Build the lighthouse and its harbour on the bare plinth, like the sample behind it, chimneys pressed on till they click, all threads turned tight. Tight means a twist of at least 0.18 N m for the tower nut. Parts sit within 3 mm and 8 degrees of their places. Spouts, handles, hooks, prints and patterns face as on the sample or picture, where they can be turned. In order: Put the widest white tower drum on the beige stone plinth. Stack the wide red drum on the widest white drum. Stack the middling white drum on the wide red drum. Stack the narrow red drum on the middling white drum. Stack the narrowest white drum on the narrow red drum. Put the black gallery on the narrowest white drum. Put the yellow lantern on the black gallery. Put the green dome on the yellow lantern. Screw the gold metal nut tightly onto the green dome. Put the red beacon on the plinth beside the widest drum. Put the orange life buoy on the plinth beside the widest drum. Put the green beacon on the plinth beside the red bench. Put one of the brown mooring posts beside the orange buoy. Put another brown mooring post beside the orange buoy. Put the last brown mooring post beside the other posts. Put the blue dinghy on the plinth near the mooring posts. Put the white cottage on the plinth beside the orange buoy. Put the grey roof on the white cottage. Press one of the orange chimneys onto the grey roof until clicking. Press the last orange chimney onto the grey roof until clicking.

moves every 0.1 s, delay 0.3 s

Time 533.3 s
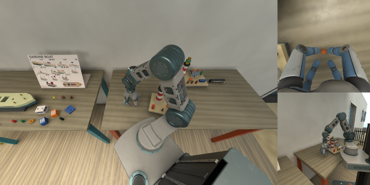C554 R483675354501600500448500585043t500469657i531500657m500531657r468500658e521556324 E465554

R500507500t500504500i496500500m500496500r505500500
R500514501
R500516501t500505500i496500500m500496500r505500500
R500514500t500505500i496500500m500496500r505500500
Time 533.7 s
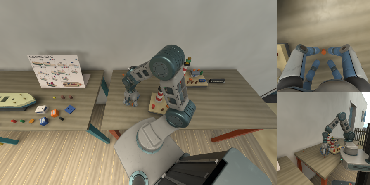C554 R483675354500600500448500585043t500469657i531500657m500531657r468500658e521556324 E465554

R501510499t500504500i496500500m500496500r505500500
R500507500t500505500i496500500m500496500r505500500
Rt500505500i496500500m500496500r505500500
R500501500t500505500i496500500m500496500r505500500
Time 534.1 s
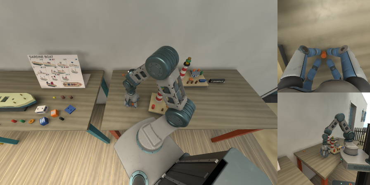C554 R483682354500600500448500585031t500476657i525500657m500525657r476500658e517559328 E465554

Rt500505500i496500500m500496500r506500500
Rt500505500i495500500m500496500r506500500
Rt500505500i495500500m500495500r506500500
Rt500505500i495500500r506500500
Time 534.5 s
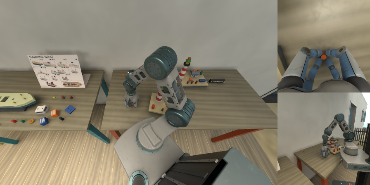C554 R483683354500600500448500585021t500481657i521500657m500521657r481500658e516559328 E465554

Rt500501499i498500499m500498499r503500498
Rt500504497i493500496m500493496r508500495
Rt500507496i488500494m500488494r512500493
Rt500507496i487500493m500488494r513500493
